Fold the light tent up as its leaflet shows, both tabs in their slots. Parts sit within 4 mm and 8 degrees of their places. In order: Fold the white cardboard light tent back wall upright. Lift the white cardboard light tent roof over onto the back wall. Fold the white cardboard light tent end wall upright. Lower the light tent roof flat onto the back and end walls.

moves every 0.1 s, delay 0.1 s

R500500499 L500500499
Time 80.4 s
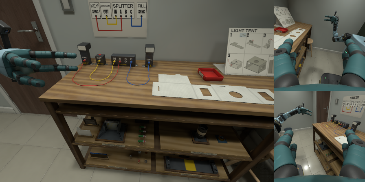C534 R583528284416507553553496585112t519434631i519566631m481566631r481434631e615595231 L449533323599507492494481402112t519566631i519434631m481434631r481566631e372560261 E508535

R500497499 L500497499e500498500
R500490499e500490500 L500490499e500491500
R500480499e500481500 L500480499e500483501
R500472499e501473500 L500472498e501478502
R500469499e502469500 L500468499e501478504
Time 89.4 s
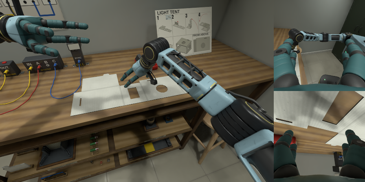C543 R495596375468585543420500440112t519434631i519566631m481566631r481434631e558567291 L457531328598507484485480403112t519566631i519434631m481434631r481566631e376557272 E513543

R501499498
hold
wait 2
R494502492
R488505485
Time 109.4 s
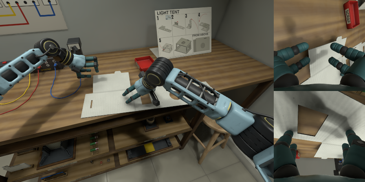C543 R499604356473585546414500449112t518434631i519566631m481566631r481434631e574577287 L443596386556574538581441494040t519528613i519472613m481472613r481528613e388566293 E513543

hold
L501503501500499500500
hold
Ri500495503
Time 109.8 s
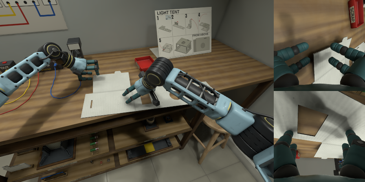C543 R499604356473585546414500449112t518434631i519566631m481566631r481434631e574577288 L442600387557574536580441494040t519528613i519472613m481472613r481528613e389568295 E513543

hold
Rt502502501 L501502500t500493496i500507496m500507496r500493496
L501507500t500497499i500504499m500504499r500496499
L504509500499500500500t500499498i500501498m500501498r500498498
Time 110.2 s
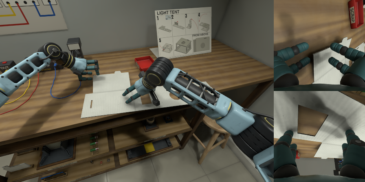C543 R499604356473585545414500449112t518434631i519566632m481566631r481434631e574577288 L443600388557574537580441495038t519527612i519473612m481473612r481527612e389568295 E513543

Ri500495501 L509508501t500498498i500501498m500501498r500498498
L513505503t500498498r500499498
L516503503t500496499i500503499m500502499r500498499
Rt501503501 L515498502504501499500t500499500i500501499m500501499r500498499
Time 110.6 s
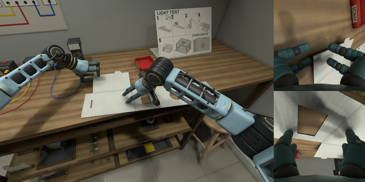C543 R499604356473585545414500449112t519434631i519566631m481566631r481434631e574577288 L445603388557574536580441495031t519523609i519476609m481476610r481524609e391569296 E513543

L511491498510503497500t500496498i500506497m500506497r500493497
L507485494516506495500t500500501i500501500m500501500r500499500
L503481490520508494500t500498499i500504499m500504499r500497499
L502480489521509494500t500501501i500499501m500500501r500502501
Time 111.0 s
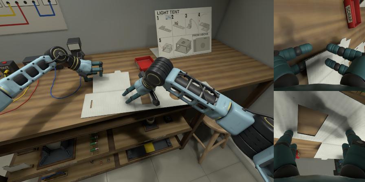C543 R499604356473585546414500449112t519434631i519566631m481566631r481434631e573577287 L449601388560569541579439488024t519520608i519480608m481479608r481519608e389569294 E513543

L502481488521510494500r500501501
Ri500494502 L502482487520511495500i500499501
L502484486520511495500m500501500
L502484485520512496500
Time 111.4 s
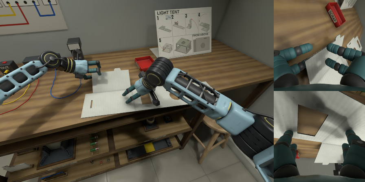C543 R499604356473585546414500449112t519434631i519566631m481566631r481434631e574577287 L450595384569554548572440465026t519521609i519479609m481478610r481521609e384569287 E513543

L502485485520512496500m500502499
L502486484519513497500
L502488483519514498500m500503498
L502488482519514498500m500504498
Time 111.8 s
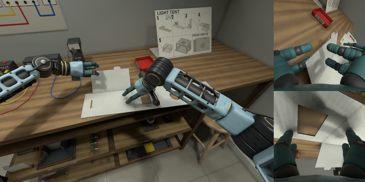C543 R499604356473585546414500449112t519434631i519566631m481566631r481434631e574577287 L450589380577540549563448443026t519521609i519479609m481477611r481521609e380568281 E513543

Ri500494503 L502489481519514499500
Rt501503500 L502490481519515499500m500504497
L502492480518515500500m500504497
L502493480518516501500m500504497e498496497
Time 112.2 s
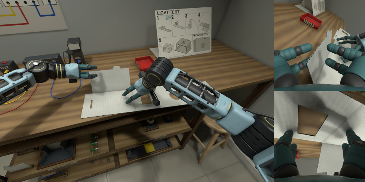C543 R499604356473585545414500449112t518434631i519567631m481566631r481434631e574577287 L451586373585528544552462424026t519521609i519479609m481478610r481521609e378567277 E513543

Rt502502501i500493503 L502494479517516502500m500504497
L501495479517516503500
Ri500492503 L501497479517516503500
L501498479516517504500m500504498
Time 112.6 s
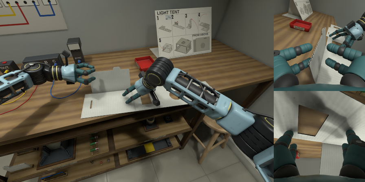C543 R499604356473585545414500448112t518434631i519567631m481566631r481434631e574577287 L452583367592522533538480410026t519521609i519479609m481479609r481521609e377565276 E513543

L502499480515518504500e504515504
Rt502502501i500492502 L501501484509516503500e506521506
L500503490499510501500e506521505
L500508496494505500500e505515504
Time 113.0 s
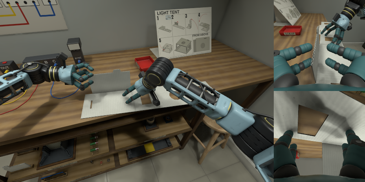C543 R499604356473585545414500448112t519434631i519567631m481566631r481434631e574577287 L452583361596521520522496402026t519521609i519479609m481480608r481521609e378568277 E513543

L500515499495501500500m500502499
Ri500492503 L502521499501500501500e503514499
L503525499509500502500e506529494
L502527499512500502500e511542493
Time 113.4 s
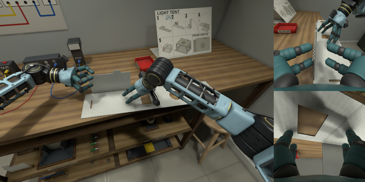C543 R499604356473585545414500448112t519434631i519566631m481566631r481434631e574577287 L452587359597522514515494401026t519521609i519479609m481480608r481521609e380572278 E513543

L500528500511500501500m500501500e515547492
Rt502502502 L499526500507499501500e516542493
L499523500e515533495
L500517500e511522497
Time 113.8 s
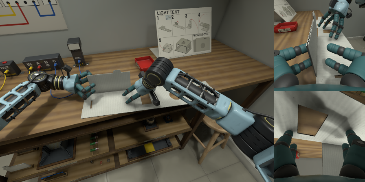C543 R499604356473585545414500448112t519434631i519566631m481566631r481434631e574577288 L452596359596522516515506401027t519521609i519478609m481481608r481521609e384586276 E513543

Ri500492503 Lm500499500
Rt502502500 Li500502499m500499501
Lm500498501
hold
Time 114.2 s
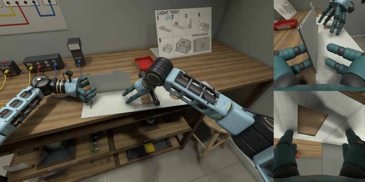C543 R499604356473585546414501448112t519434632i519566631m481566631r481434631e574577288 L452600359596522517516507401027t519521609i519477610m481480608r481521609e386591275 E513543

L501500499i500503499
Ri500491504 Lt500495500i500501499m500505500r500495500
L501500498
L501500498500499500500t500495500m500505500r500495500e502505497
Lt500495500i500501500m500499500r500495500e504507498
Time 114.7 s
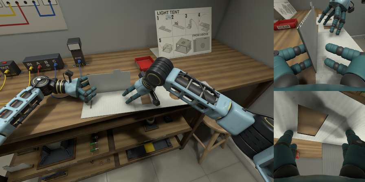C543 R499604356473585545414500448112t519434631i519566631m481566631r481434631e574577288 L452600359596522517516507401024t519518609i519477610m481482609r481518609e386591275 E513543

Ri500491503 L501499500t500495500m500499499r500495500
Lt500495500r500495500
Rt501502500 L501500501t500495500r500495500
L500500501t500495500i500501499r500495500
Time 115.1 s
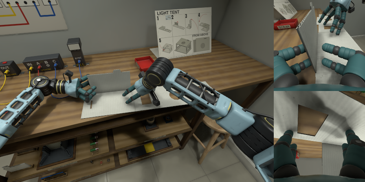C543 R499604356473585545415500448112t519434631i519566631m481566631r481434631e574577288 L452600359596522518517507402019t519512609i519477610m481480609r481512609e387593274 E513543

L500500501t500495500r500495500
L500499501t500496500r500495500
L501499501t500500499i500504498m500503499r500499499
Ri500490503 Lt500498497i500510495m500508496r500495496
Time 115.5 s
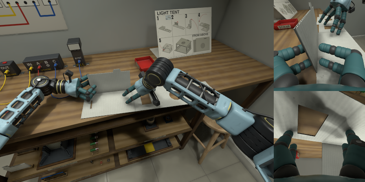C543 R499604356472585545414500448112t518434631i519567631m481566631r481434631e574577287 L452600360596522518516507402014t519506609i519476610m481481609r481506609e387593275 E513543

Lt500494494i500516490m500514491r500491491
Lt500492492i500518487m500515488r500488488
Rt502502501i500490503 Lt500494495i500513491m500511491r500491492
Lt500495498i500511493m500512492r500489492
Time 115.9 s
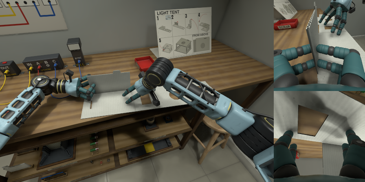C543 R499604356472585545415500448112t518434631i519567631m481566631r481434631e574577287 L452600360596522517516506402000t519501604i519486605m481488605r481502605e388593275 E513543

Li500510494
hold
Rt502502501i500489503 L499500500
Li500511492
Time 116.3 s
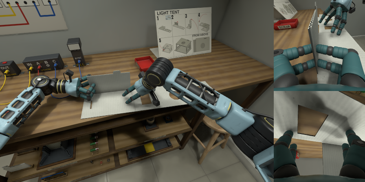C543 R499604356473585545415500448112t518434631i519566631m481566631r481434631e574577287 L452600360596522518517506402000t519500605i519486606m481489606r481502605e388593275 E513543

hold
R501501500t501513501i500484501m500488500r500512500 L500500499501500500500
R501491500i500485501 L500500499502500500500
R504478498501502501500t500513500m500489499r500511499 L500500499503500501500r500489490
R508466495502504505500t500511499i500487500m500490499r500510499 L500500498504500501500
R515466489502507510500t500511500i500488500m500489500r500511500
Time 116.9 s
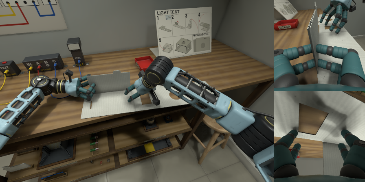C543 R499602356474585546414501449092t519446632i519554631m481555631r481445631e574576287 L452600360596522518517508402000t519500605i519486606m481489606r481502606e387593274 E513543

R522477484503510515500t500512500i500488500m500488500r500512500
R528488481503512519500t500513500i500488500m500488500r500512500
R530495479503513521500t500512500i500488500m500488500r500512500
R531498479503513522500t500512500i500488500m500488500r500512500
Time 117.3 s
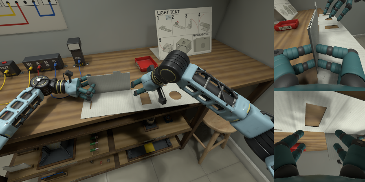C543 R504593353468580550411492456068t519458631i519543631m481543631r481457631e583578284 L452600359596522518517510402000t519500605i519486606m481489606r481502606e387593274 E513543

R531499479503513522500t500507500i500489500m500488500r500512500
R530499478503513522500t500505500i500495500m500495500r500505500
R530499478503513521500t500504500i500495500m500495500r500505500
R530499478503514521500t500509498i500487497m500488497r500512497
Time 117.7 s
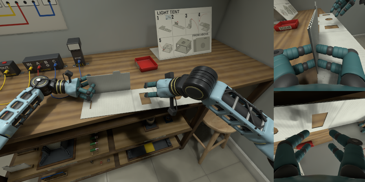C543 R514592346457569559410471469042t519471631i519529631m481530631r481470631e596586272 L452600359596522518517510402000t519500605i519486606m481489606r481502606e387593274 E513543

R530499479503514521500t500502500i500498500m500497500r500503500
R530499478503513522500
R529499478504513522500t500497501
R530499478504513521500
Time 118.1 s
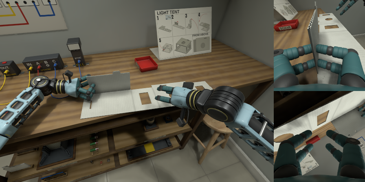C543 R524591339452554569417447483032t519476631i519524631m481524631r481476631e605592256 L452600359596522518517510402000t519500605i519486606m481489606r481502606e387593274 E513543

R529499479503514521500
R529499479503514521500
R528499479503514522500
R527501481504513521500
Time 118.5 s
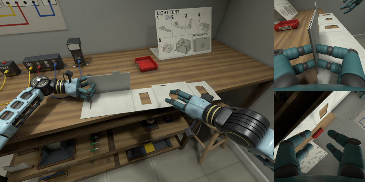C543 R534591332453539579430429493035t519474631i519526631m481526631r481474631e612594238 L452600360596522518517510402000t519500605i519486606m481489606r481502606e387594274 E513543

R525504485504513521500
R523509490504513521500
R521515496504514522500
R519521501504514522500
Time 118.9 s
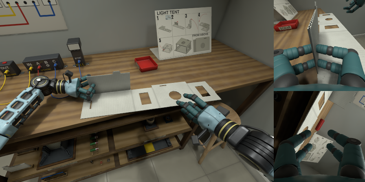C543 R542591328456526586446416499036t519474631i519526631m481526631r481474631e613594222 L452600360596522518517510402000t519500605i519486606m481489606r481502605e387594274 E513543

R517526506504515521500
R515529510503515521500
R514531512503515521500
R513532512503514521500
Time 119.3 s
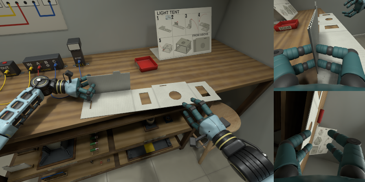C543 R548597328465513593469405501036t519474631i519526631m481526631r481474631e601607211 L452600360596522518517510402000t519500605i519486606m481489606r481502606e387594274 E513543

R513532512503514521500
R510526509503512518500
R506517505
hold
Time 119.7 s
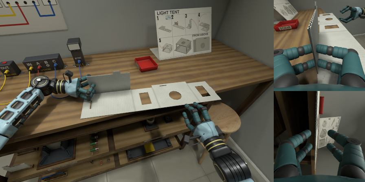C543 R553608333480501598495400501036t519474631i519526631m481526631r481474631e582618206 L452600360596522518517510402000t519500605i519486606m481489606r481502606e387594274 E513543

hold
R501500500
hold
R500499501t500505500i500495500m500495500r500505500
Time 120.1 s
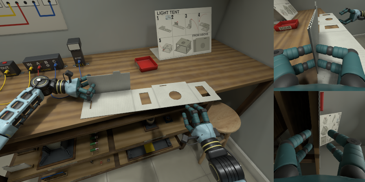C543 R554610334483500599500400500036t519474631i519526631m481526631r481474631e578620205 L452600360596522518517510402000t519500605i519486606m481489606r481502606e387594274 E513543

R499499509
R497499517t500505500i500495500m500495500r500505500
R496500523t500505500i500495500m500495500r500505500
R496500523t500505500i500495500m500495500r500505500
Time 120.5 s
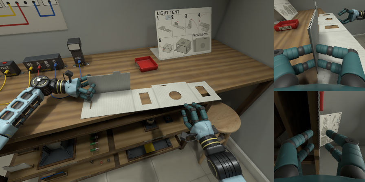C543 R553610338483500599500400500025t519480631i519521631m481521631r481479631e578621208 L452600360596522518517510402000t519500605i519486606m481489606r481502606e387594274 E513543

R497500518t500505500i500495500m500495500r500505500
R498499512t500505500i500495500m500495500r500505500
R499499506t500505500i500495500m500495500r500505500
Rt500505500i500495500m500495500r500505500
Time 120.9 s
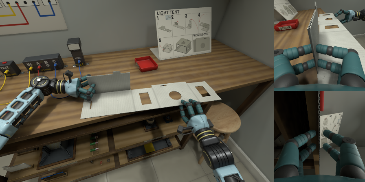C543 R552610344483500599500400500013t519486631i519515631m481515631r481485631e577622215 L452600360596522519517510402000t519500605i519486606m481489606r481502606e387594274 E513543

Rt500505500i500495500m500495500r500505500
Rt500505500i500495500m500495500r500505500
Rt500505500i500495500m500495500r500505500
Rt500505500i500495500m500495500r500505500 Lt500497498m500512490r500489489
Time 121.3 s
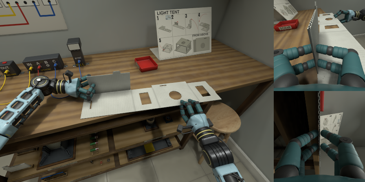C543 R552610344483500599500400500002t519492631i519510631m481509631r481491631e577622216 L452600360596522518517510402000t519500605i519486606m481489606r481502606e387594274 E513543

Rt500502499i500498499m500498499r500502499
Rt500509495i500486493m500486493r500513493
R500494500500500497500t500517490i500474484m500474484r500525485 L500500499499500500500
R500484499501500492500t500522486i500468477m500468477r500531478 L500499500497500499500
R498472499503500485500i500469478m500469478r500530479 L500499501496500499500
